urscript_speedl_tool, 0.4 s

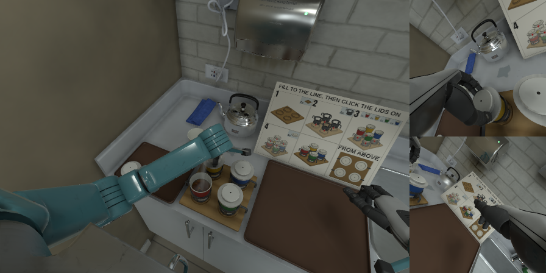R 370 474 177, 6 97 25, 22 -26 94, 0, tips 65 95 80, 23 80 105, 4 84 111. L 31 556 427, 0 100 0, 9 0 -100, 50, tips 15 -13 124, 24 -78 125, 6 -78 125. Base. Head 25 47. Camera 676, 0 73 68, 100 0 0

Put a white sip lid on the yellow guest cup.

speedl(in_tool([0.000, 0.000, 0.000, 0.00, 0.00, 0.00]), a=5) # right
rq_move(255) # right
set_thumb([0.000, 0.000, 0.000]) # right
set_index([0.000, 0.000, 0.000]) # right
set_middle([0.000, 0.000, 0.000]) # right
speedl(in_tool([0.000, 0.000, -0.018, 0.00, 0.00, 0.00]), a=5) # left
rq_move(162) # left
set_thumb([0.000, 0.000, 0.000]) # left
set_index([0.000, 0.000, 0.000]) # left
set_middle([0.000, 0.000, 0.000]) # left
set_base([0.000, 0.000, 0.000])
set_head([0.00, 0.00])
